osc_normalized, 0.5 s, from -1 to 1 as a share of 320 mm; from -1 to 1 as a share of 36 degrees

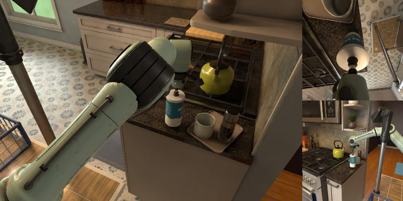R 399 593 166, 0 0 -100, 0 -100 0, 0. Camera 592 -55 691, -33 70 -63, 90 43 0

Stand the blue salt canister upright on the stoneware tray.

[0.042, 0.054, 0.004, 0.034, -0.012, 0.000, 1.00]
